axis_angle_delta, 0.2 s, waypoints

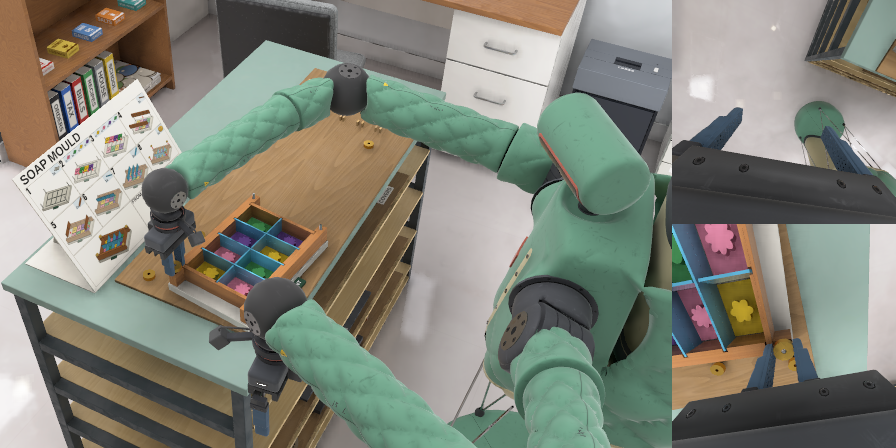R 841 164 83, 0 0 -100, 15 99 0, 25. L 467 509 263, 0 0 -100, 0 -100 0, 110. Base. Camera 202 1159 1289, 20 -70 -68, -95 -32 5

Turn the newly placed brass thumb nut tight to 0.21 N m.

right position: -0.1 0.0 0.0; rotation: -0.93 -0.33 0.16 0.1; gripper: 3.5
left position: 0.0 0.0 0.0; rotation: 0.91 -0.39 -0.12 0.1
base: 0.0 0.0 0.0
